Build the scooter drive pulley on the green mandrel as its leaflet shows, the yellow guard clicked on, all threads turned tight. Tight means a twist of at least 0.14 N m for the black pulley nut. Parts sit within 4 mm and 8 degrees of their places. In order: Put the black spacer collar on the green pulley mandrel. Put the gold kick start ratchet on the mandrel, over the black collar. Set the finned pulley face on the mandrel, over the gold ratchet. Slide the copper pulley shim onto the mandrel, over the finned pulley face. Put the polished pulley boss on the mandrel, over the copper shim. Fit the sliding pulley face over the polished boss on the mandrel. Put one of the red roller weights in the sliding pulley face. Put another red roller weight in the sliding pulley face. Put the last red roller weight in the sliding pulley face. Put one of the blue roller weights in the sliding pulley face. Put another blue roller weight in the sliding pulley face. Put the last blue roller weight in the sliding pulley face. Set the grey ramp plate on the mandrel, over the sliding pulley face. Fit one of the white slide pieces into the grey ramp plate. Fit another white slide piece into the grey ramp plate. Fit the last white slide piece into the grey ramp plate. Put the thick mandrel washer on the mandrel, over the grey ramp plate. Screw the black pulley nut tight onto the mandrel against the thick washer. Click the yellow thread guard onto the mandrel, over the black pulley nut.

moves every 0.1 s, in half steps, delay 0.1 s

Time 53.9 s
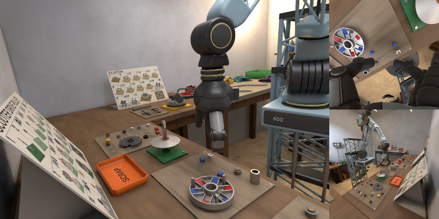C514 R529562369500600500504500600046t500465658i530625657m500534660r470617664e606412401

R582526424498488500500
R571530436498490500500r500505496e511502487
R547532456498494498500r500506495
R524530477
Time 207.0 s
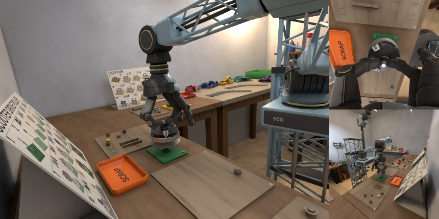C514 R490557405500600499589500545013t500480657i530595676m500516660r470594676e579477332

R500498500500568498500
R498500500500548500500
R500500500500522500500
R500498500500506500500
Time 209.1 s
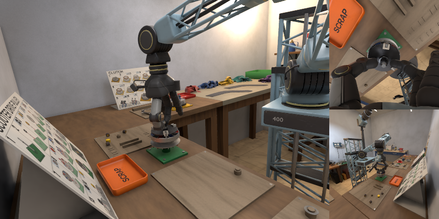C514 R489557405500600499512501599028t500473657i530623658m500525660r470624658e582460342

R500498500500408500500r500501499e508450537
R500498500500408500500i500501499
R498500500500408500500e507452542
R498500500500406500500
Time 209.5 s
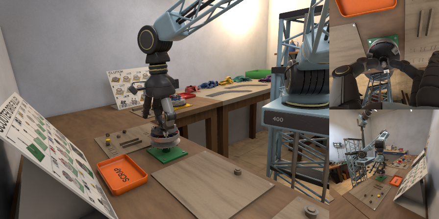C514 R489557405501600499447501585027t500473658i530623658m500524660r470625657e583449351

R500500500500404500500e505450548
R500498500500404500500
R500498500500404500500e506454554
R500498500500402500500e504456554
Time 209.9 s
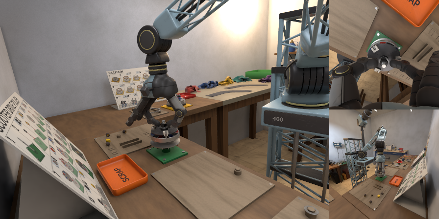C514 R489557405501600500408501539027t500474658i530623658m500524660r470625657e584441359

R500500498498400500500
R500500500498400500500e503458558
R500500500500400502500
R502498498500400502500e502468556
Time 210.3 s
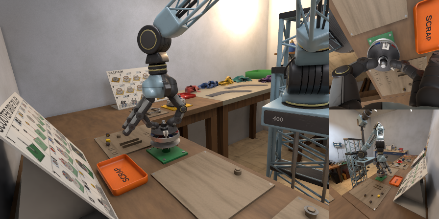C514 R489557405501600499409500459027t500474658i530623658m500524660r470625657e584430375

R502498500500400500500
R500500500500400500500
R500500500500400500500e498478551
R502498500500402500500
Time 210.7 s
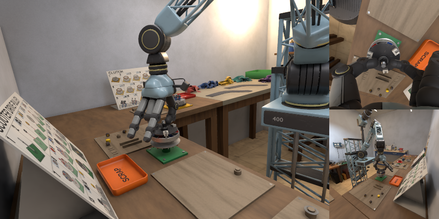C514 R489557404500600499461500408027t500474658i530623658m500524660r470625657e584424386

R502500500500404500500
R500500502500404500500e497484541
R500500502500408500500
R500500498500426500500
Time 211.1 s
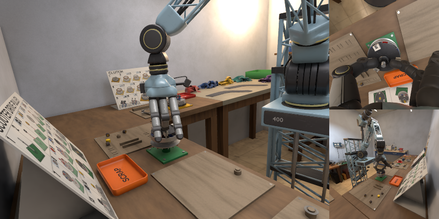C514 R489557405500600500531500405027t500474658i530623658m500524660r470625657e583420395

R500498500500448500500
R500500500500472500500
hold
hold
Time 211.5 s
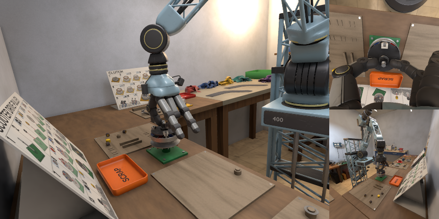C514 R489557405500600500561500420027t500474658i530623658m500524660r470625657e583419399

hold
R502500500500498500500t500504500m500496500
Rt500505500m500495500
Rm500495500
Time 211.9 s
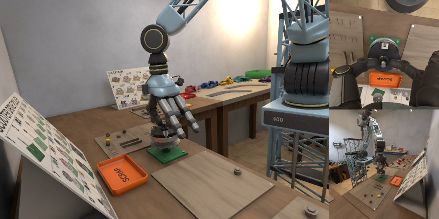C514 R490557405500600500561500421022t500476658i530623658m500521660r470625657e583419399

Rt500504500m500495500
Rt500498500m500495500
Rm500495500
R500500500t500501499i500501499m500496498r500499501
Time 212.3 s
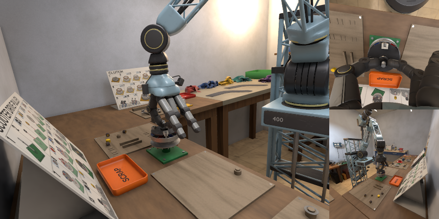C514 R490557404500600500561500421018t500476658i530623658m500517661r470625657e583419399

R500500502500504500500t500507497i500498502m500491495r500495504
R498500502500524500500t500511495i500494505m500485490r500493506e500504486
R498500500500546500500i500491507m500483490r500493506
R498500500500570500500t500510495i500491507m500481489r500492506
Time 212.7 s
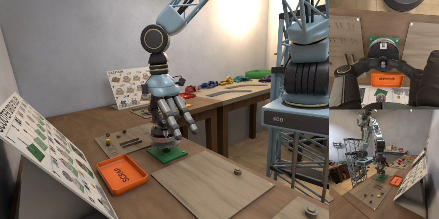C514 R490557404500600500547500412015t500478657i530616664m500517660r470619662e583420397

R498500502500586500500i500494505m500482490r500492506e504512461
R500500502500594500500i500497502r500492506
R500500502502596500500r500492505
R500500502502596500500i500498501r500492505e504520449
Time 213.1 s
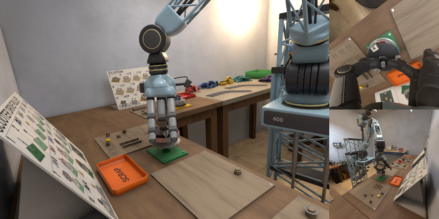C514 R489557404500600499483499401015t500479657i530609670m500517661r470609669e583423389

R498500502502598500500i500497502
R500500502502600500500i500497502m500481489r500494503e503528441
R500500502502600500500i500497502
R500500502502600500500i500499501r500495502e503534437
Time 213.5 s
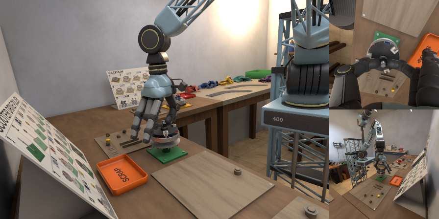C514 R489557404500600499422500438015t500479657i530606672m500517661r470601673e584428378

R500500502500602500500r500495502
R500500502500602500500e499542436
R502500502500600498500i500502499r500496502
R502500500502598498500e497548438
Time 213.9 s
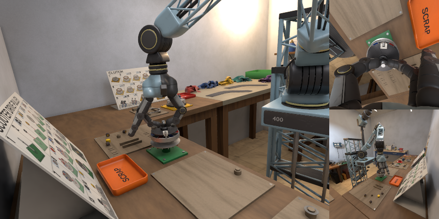C514 R489557405500600499400500507015t500479657i530606672m500517661r470596675e584436365

R502500502500596498500e495550440
R502500500500596498500
R502500500500596498500e494552446
R502500498500596500500
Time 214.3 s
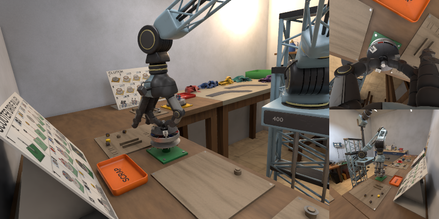C514 R489557405500600499429501571015t500479657i530606671m500517661r470595676e583446353

R502502498500594500500e493554453
R502502500500594498500
R502502498500594498500e489556459
R500500498498592500500
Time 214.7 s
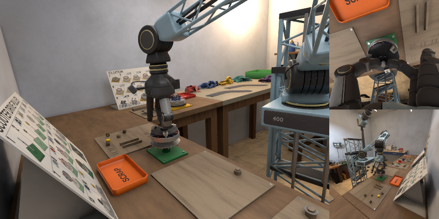C514 R490557405500600500491500600015t500479657i530606671m500517661r470595676e582458343

R500500498498592500500e488554465
R500500498498592498500
R500502498500590498500e487554471
R498502498500588500500
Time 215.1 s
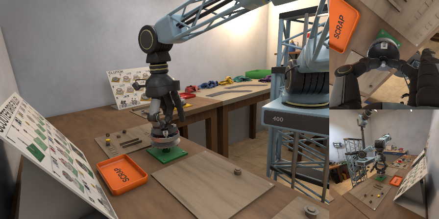C514 R490557405501600499555500583015t500479657i530606671m500517661r470595676e580469336

R498502498500588500500e489550477
R498502498498588500500
R498502500498582500500e486544483
R498500500500568500500
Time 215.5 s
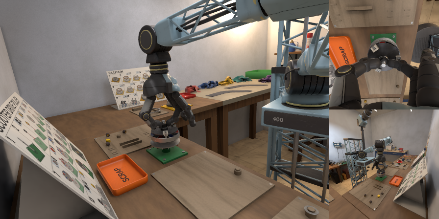C514 R490557405500600499594500534015t500479657i530606671m500517661r470595676e579479332

R498502500500548500500
R498500500500524500500
hold
hold
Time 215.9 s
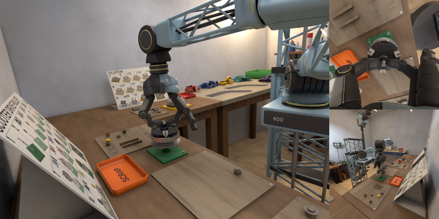C514 R490557405501600500599499512015t500479657i530606671m500517661r470595676e578482330

hold
hold
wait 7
Rt500507497m500484491
R498502502500496500500t500503499i500501500m500494497
